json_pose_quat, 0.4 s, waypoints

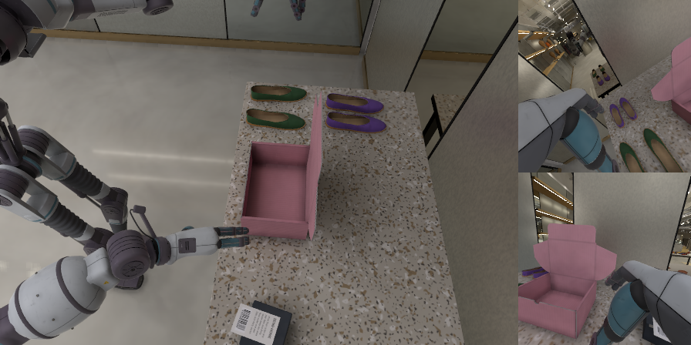R 628 -243 199, 28 50 -82, 95 -4 30, 119, tips 21 -14 152, 30 130 154, 6 130 154. L 730 446 415, 0 0 -100, -100 0 0, 119, tips 22 14 152, 30 -130 154, 6 -130 154. Base. Camera 774 -646 1107, -5 56 -83, 100 9 0
{"right": {"position": [0.628, -0.243, 0.199], "rotation": [0.077, -0.659, -0.689, -0.292], "gripper": 0.119, "thumb": [0.021, -0.014, 0.152], "index": [0.030, 0.130, 0.154], "middle": [0.006, 0.130, 0.154]}, "left": {"position": [0.730, 0.446, 0.415], "rotation": [0.000, 0.707, -0.707, 0.001], "gripper": 0.119, "thumb": [0.022, 0.014, 0.152], "index": [0.030, -0.130, 0.154], "middle": [0.006, -0.130, 0.154]}, "base": [0.000, 0.000, 0.000]}

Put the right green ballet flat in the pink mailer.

{"right": {"position": [0.603, -0.244, 0.176], "rotation": [0.154, -0.693, -0.651, -0.269], "middle": [0.006, 0.130, 0.155]}}
